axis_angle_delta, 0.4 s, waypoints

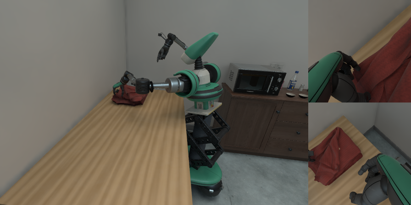R 462 36 1166, -22 64 -73, 76 -36 -54, 27, tips 15 18 124, 15 76 125, 6 43 74, -10 40 66, -21 39 59. L 633 371 866, 1 0 -100, -88 -47 -1, 36, tips 15 -12 124, 15 -82 125, 7 -43 74, -10 -40 66, -21 -39 59. Base. Camera -498 1199 1434, 59 -69 -42, -75 -66 4

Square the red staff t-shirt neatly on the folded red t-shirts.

right position: 0.0 0.0 0.0; thumb: 0.0 0.0 0.0; index: 0.0 0.0 0.0; middle: 0.0 0.0 0.0; ring: 0.0 0.0 0.0; little: 0.0 0.0 0.0
left position: 0.0 0.0 -0.7; gripper: 3.6; thumb: 0.0 0.0 0.0; index: 0.0 0.1 0.0; middle: 0.0 0.0 0.0; ring: 0.0 0.0 0.0; little: 0.0 0.0 0.0
base: 0.0 0.0 0.0
